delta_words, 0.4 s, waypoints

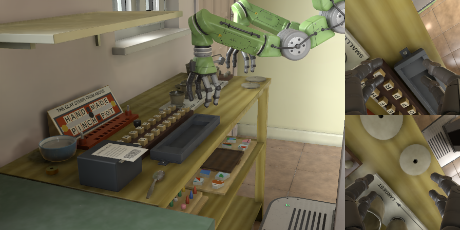R 292 364 1778, -1 100 0, 52 1 -85, 104, tips 19 -60 146, 18 60 147, -18 60 147, -18 -60 146. L 93 374 1310, 0 100 0, 51 0 -86, 73, tips 19 45 146, 18 -44 146, -18 -44 146, -18 45 146. Base. Camera 453, -1 31 95, 100 3 0

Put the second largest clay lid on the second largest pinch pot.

R right 47 down 44 near 12 tipright 1 open 1t500500500i500500500m500499500r500500500 L down 1 open 1t500500500i500499500r500500500 B500499500
